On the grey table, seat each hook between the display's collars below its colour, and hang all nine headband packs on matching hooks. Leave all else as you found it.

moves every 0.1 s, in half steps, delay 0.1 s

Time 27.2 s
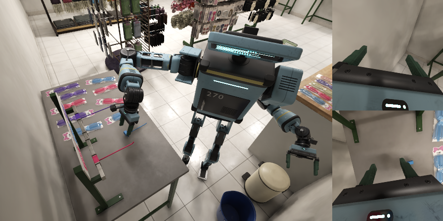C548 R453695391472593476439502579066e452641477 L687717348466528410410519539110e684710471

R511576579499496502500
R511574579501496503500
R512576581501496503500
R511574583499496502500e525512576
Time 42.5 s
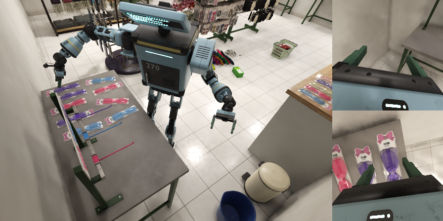C548 R296735524465591478446500584079e372650575 L593717409465528411411520541110e593709533

hold
hold
hold
hold
R501518503498500503500
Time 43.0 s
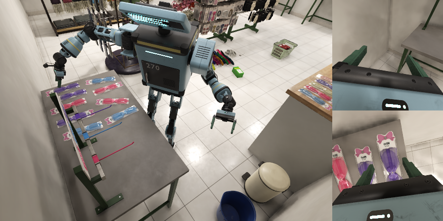C548 R296735524465591478446500584079e372650575 L593717409465528411411519541110e593709533

R500536504495500508500
R495552504494500510500e487492475
R490560501495500508500
R488550497497500505500
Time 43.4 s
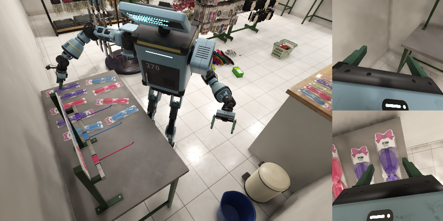C548 R295741524461589475446500584079e370650573 L593717409465528411411519541110e593709533

R487534494e486508463
R490516496e493506477
Re496506491
hold
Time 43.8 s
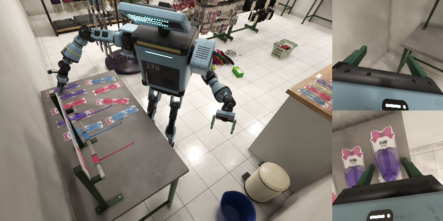C548 R293750523459588474446500584079e367651565 L593718409465528411411519541110e593710533

R500502500502500501497
R500500500500500500496
R500500500500500500497
hold
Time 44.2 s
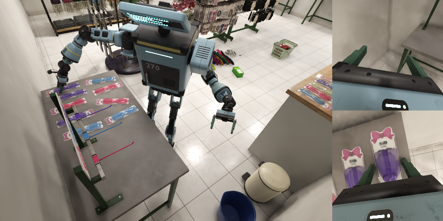C548 R293750523459587474446500584075e367651565 L593717409465528411411519541110e593709533

R500500500500500500497
hold
R500500500500500500497
hold
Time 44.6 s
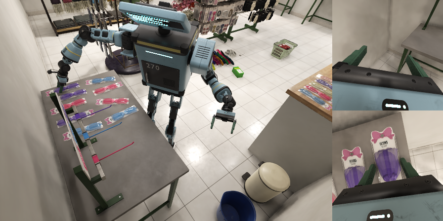C548 R293750523459587474446500584069e367651565 L593717409465528411411519541110e593709533

hold
hold
R500486500
R501468498
R501450498e513490535 Le500500500
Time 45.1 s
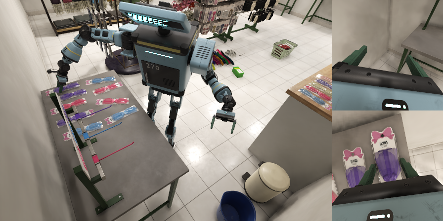C548 R293747523459587474446500584068e367651566 L593717409465528411411519541110e593709533

R500440500e517486532
R497448501
R498462499
R498480499
